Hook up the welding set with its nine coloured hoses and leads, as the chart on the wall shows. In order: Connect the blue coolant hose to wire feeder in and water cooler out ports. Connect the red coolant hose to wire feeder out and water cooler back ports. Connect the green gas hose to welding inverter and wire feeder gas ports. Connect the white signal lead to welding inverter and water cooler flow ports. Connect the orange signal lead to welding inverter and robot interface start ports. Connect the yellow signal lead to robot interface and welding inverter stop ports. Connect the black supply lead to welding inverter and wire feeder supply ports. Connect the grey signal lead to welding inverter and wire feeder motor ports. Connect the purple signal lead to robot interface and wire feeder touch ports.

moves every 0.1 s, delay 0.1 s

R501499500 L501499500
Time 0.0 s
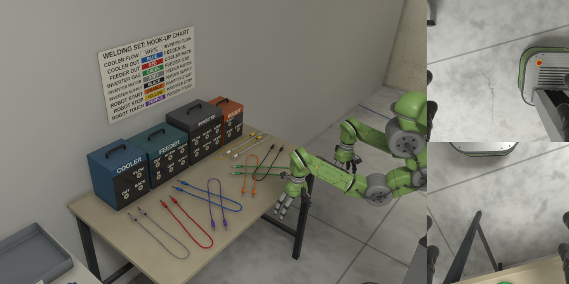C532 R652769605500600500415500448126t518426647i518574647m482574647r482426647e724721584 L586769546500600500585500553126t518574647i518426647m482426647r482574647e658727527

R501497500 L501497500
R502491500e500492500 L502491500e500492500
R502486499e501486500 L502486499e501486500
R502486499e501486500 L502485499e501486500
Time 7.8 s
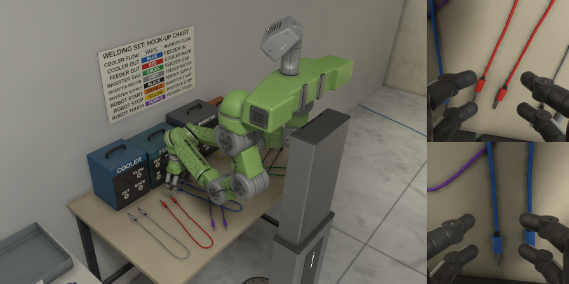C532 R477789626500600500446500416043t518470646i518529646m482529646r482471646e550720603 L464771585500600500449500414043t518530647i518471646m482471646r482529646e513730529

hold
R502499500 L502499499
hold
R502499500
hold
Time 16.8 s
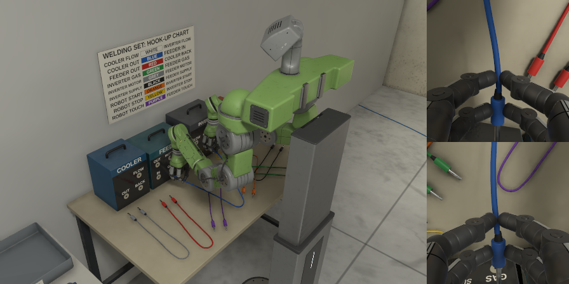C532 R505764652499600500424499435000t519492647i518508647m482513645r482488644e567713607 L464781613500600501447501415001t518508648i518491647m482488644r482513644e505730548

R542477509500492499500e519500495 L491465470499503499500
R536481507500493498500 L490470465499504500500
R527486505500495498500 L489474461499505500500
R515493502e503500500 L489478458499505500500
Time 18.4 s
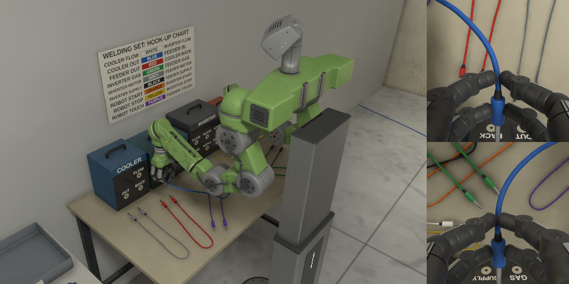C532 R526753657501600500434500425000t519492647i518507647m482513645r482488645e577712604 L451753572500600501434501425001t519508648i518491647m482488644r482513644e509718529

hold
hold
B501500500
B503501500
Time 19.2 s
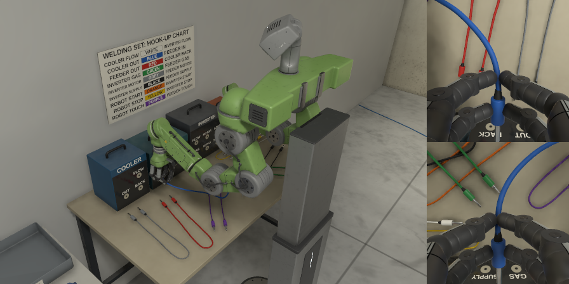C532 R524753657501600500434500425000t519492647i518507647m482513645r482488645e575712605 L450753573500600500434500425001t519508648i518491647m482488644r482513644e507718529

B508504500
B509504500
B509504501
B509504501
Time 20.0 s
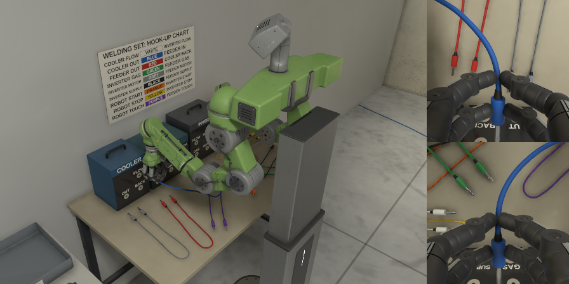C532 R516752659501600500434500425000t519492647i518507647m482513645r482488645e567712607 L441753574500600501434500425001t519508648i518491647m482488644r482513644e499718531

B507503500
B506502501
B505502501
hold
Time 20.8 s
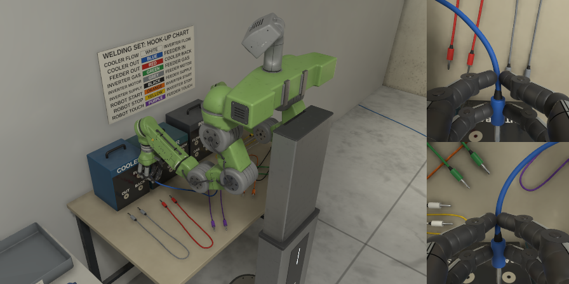C532 R511752661501600500434500425000t519492647i518507647m482513645r482488645e563712608 L437753576500600501434500424001t519508648i518491647m482488644r482513644e495718533

B505503500
hold
hold
hold
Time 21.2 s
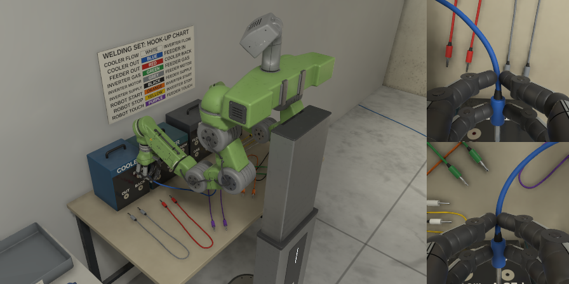C532 R509753661501600499434500425000t519492647i518507647m482513645r482488645e561712609 L435753576500600500434501424001t519508648i518491647m482488644r482513644e493718533

hold
hold
hold
hold
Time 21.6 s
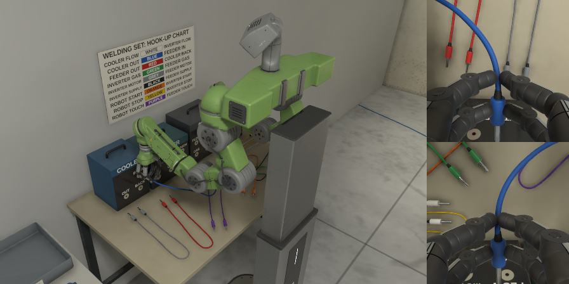C532 R510752661500600500434500425000t519492647i518507647m482513645r482488645e561712609 L436753576500600501434500424001t519508648i518491647m482488644r482513644e493718533

hold
hold
hold
hold
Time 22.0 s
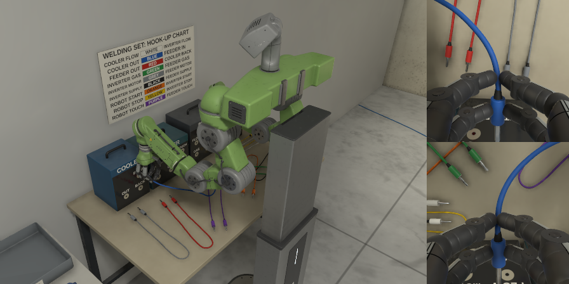C532 R509753661501600500434500425000t519492647i518507647m482513645r482488645e561712609 L435753576500600500434501424001t519508648i518491647m482488644r482513644e493718533

hold
hold
hold
R493501491 L497512498
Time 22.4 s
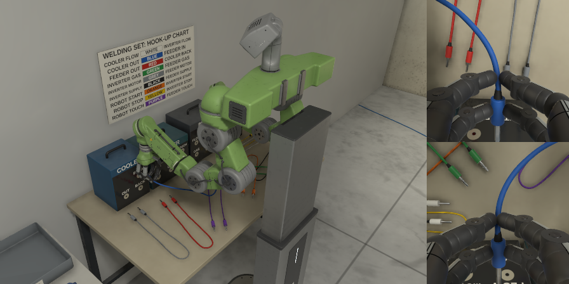C532 R509752661501600500434500425000t519492647i518507647m482513645r482488645e561712609 L435753576500600501434500424001t519508648i518491647m482488644r482513644e493718533

R484502481 L494525497e499513499
R474503471 L491539495
R468503464e494503498 L488549493e500521497
R464504460e487505496 L486554492e501510498
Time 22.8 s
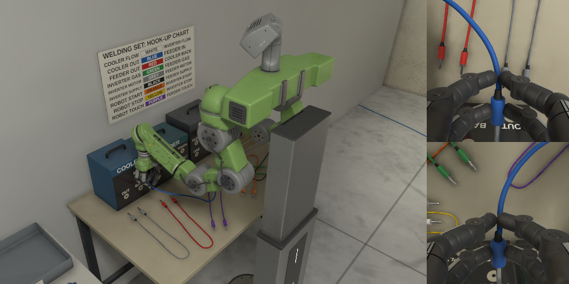C532 R503754654501600500434500425000t519492647i518507647m482513645r482488645e559714608 L433763575501600500434501424001t519508648i518491647m482488644r482513644e493724533

R464505459 L486554493500501501500
R464504459 L485548497
R464504460 L483540502
R464504460e479500495 L482524508
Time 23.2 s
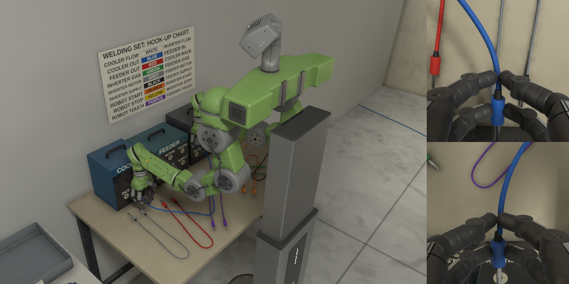C532 R487756637501600500434501425000t519492647i518507647m482513645r482488645e553716606 L426786573501600500434501425001t519508648i518492647m482488644r482513644e491729533

R464506460 L484510511
R466512461 L491501508i500542470
R468519464500501502500 L498499503
R474530470
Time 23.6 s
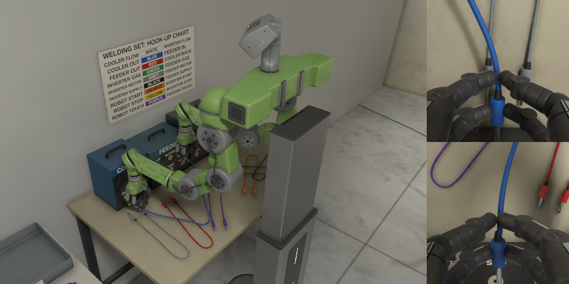C532 R470759621502600500434501425000t519492647i518507647m482513645r482488645e542717603 L419792577501600500434500425000t519508648i518492647m482488644r482513644e485730536

R480541477499500502500
R486549486
R490550493 L501499500
R491546498
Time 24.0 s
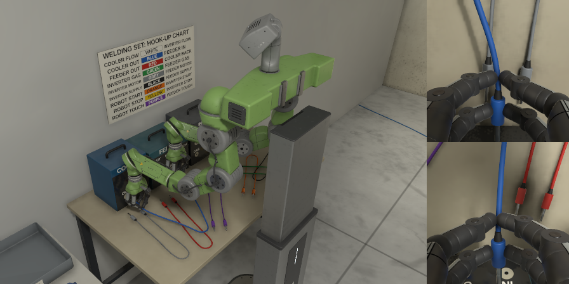C532 R460776610501600500434501425000t519492647i518506647m482513645r482488645e536725601 L419792577500600500434500425000t519508648i518492647m482488644r482513644e485730536

R489538503
R486523509
R486509513
R492501509
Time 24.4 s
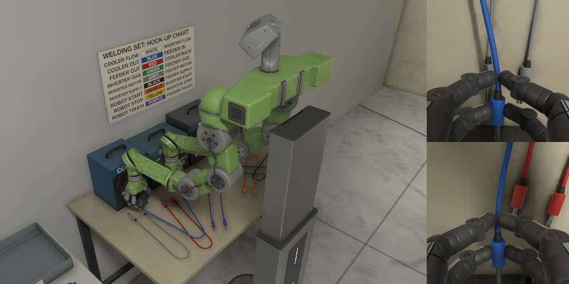C532 R455792611501600500434501425000t519492647i518506647m482513645r482488645e531728601 L419792577500600500434500425000t519508648i518492647m482488644r482513644e485730536

R499499504
R502499501
hold
hold
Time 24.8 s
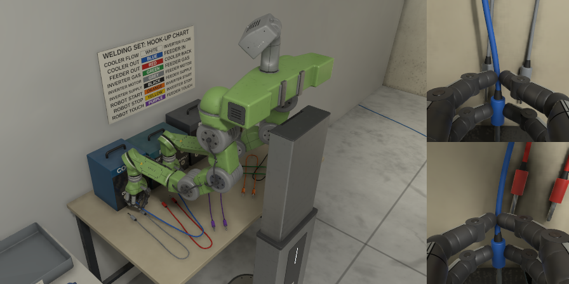C532 R452792614500600500434500425000t519492647i518506647m482513645r482488645e529727602 L419792577500600500434500425001t519508648i518492647m482488644r482513644e485730536

hold
R495499506 L495499506
R490499512 L490499511
R488498513 L488498512
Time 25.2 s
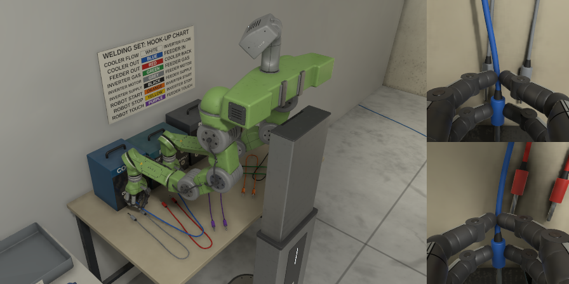C532 R452792614500600500434500425000t519492647i518506647m482513645r482488645e528727603 L419792577500600500434500425001t519508648i518492647m482488644r482513644e484730537

R489498511 L489498510
R491497509 L491497509
R492497509 L492497508500500501500
R492498508 L492497508
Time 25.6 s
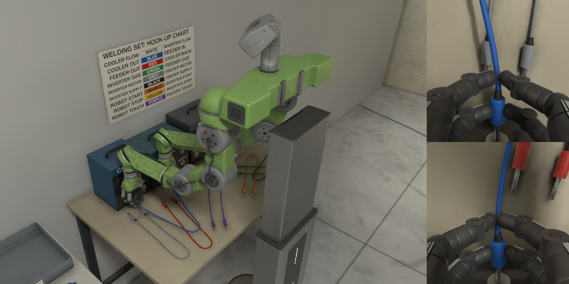C532 R446792620500600500434500425000t519492647i518506647m482512645r482488645e522723605 L413792582501600500434500425000t519508648i518492647m482488644r482513644e479728541

R491497509 L491498509
R488498511 L488498512
R488500511 L488500511
R489498511 L489498510
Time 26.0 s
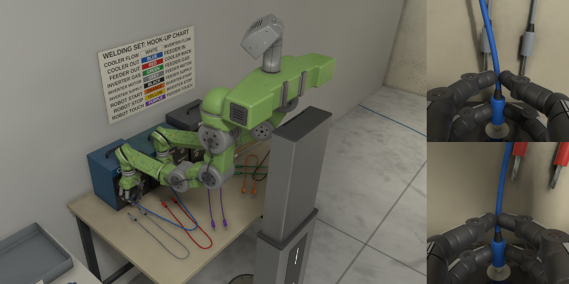C532 R444792622501600499434500425000t519492647i518506647m482512645r482488644e518720607 L411792584501600499434500425000t519508648i518492647m482488644r482513644e474726544

R489498510 L490498510
L491500508
R494499506 L494500506
hold
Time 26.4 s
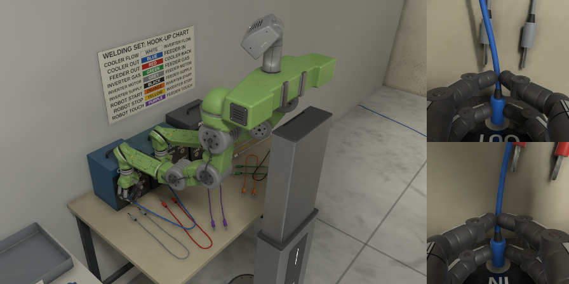C532 R442792624501600499434500425000t519492647i518506647m482512645r482488645e515718608 L408792586501600499433500425001t519508648i518492647m482488644r482512644e472725545

hold
R498499503 L498499503
R501499501t500530481i500460471m500466479r500534479 L500499501t500469480i500541470r500467480
R501499500t500519488i500473482m500476487r500524487 L501500501t500480487i500529481m500522488r500477488
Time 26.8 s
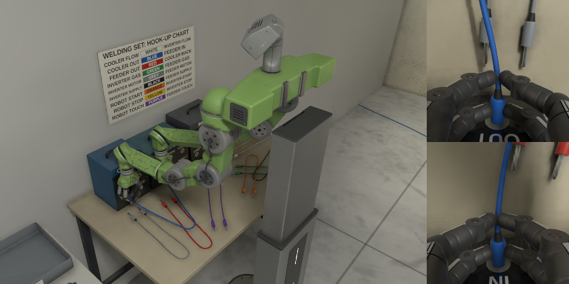C532 R442792624500600500434500425000t519492647i518507647m482512645r482488645e516719608 L408792586500600500434500425001t519508648i518492647m482488644r482512644e473725545

Rt500496497i500500496m500498498r500501498 Lt500503496i500502495m500500499r500499498
Rt500480500i500521500m500515502r500485502 L500499501t500519499i500481499m500484502r500515502
Rt500478500i500525500m500518502r500482502 Lt500522500i500477500m500481503r500518502
Rt500480501i500527501m500520502r500481502 Lt500520501i500476502m500480503r500519503
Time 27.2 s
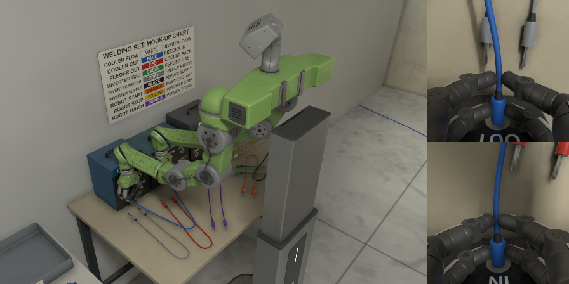C532 R442792623500600500434500425006t519487646i518509645m482514645r482485645e517719608 L408792586500600500434500425006t519513645i518490645m482486644r482515644e473726545

R502500500t500493500i500512500m500509501r500491501 Lt500508500i500489501m500491501r500509501
Ri500503500r500498500 Lt500501500i500497500m500498500r500502500
Ri500498500m500499500 Li500501500r500498500
Rt500501500
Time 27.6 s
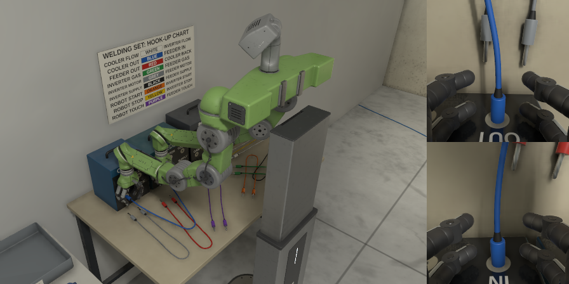C532 R442792624500600500434500425047t519469647i518532646m482531647r482469647e517720608 L408792587499600500434500425046t519531646i518469647m482469647r482531647e474726544

hold
Ri500499500m500499500
R502498500 L503498499
R506491496 L507490496
R510483492 L511481492
R513476489 L514473487
